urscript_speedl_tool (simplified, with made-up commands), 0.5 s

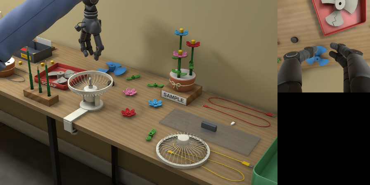R -203 800 1796, -1 100 0, -64 0 77, 37, tips 0 -31 177, 15 29 178, -15 29 178. Base. Camera 903, 1 49 87, 100 -1 0

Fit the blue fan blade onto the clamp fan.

speedl(in_tool([-0.143, -0.042, 0.012, 0.00, 0.00, 0.40]), a=5)
rq_move(192)
set_thumb([0.000, 0.000, 0.000])
set_index([0.000, 0.000, 0.000])
set_middle([0.000, 0.000, 0.000])
set_base([0.000, 0.000, 0.000])
